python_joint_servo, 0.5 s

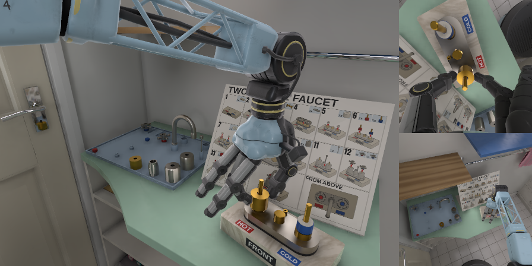R joints 28 18 10 87 -4 75 -163, 662 -235 923, -1 -2 -100, -81 58 0, 35, tips 0 -31 175, 30 121 160, 0 28 177, -30 121 160. Torso joints 172. Camera 249 -393 1250, 72 56 -40, 61 -79 -1
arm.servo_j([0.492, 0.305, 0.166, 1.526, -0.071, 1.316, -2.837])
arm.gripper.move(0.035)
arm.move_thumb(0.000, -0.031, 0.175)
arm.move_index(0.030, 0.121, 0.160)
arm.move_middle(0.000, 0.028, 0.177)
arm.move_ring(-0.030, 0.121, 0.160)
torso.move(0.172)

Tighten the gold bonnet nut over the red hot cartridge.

arm.servo_j([0.409, 0.309, 0.056, 1.517, -0.030, 1.329, -2.112])
arm.gripper.move(0.020)
arm.move_thumb(0.000, -0.023, 0.173)
arm.move_index(0.030, 0.106, 0.172)
arm.move_middle(0.000, 0.015, 0.174)
arm.move_ring(-0.030, 0.106, 0.171)
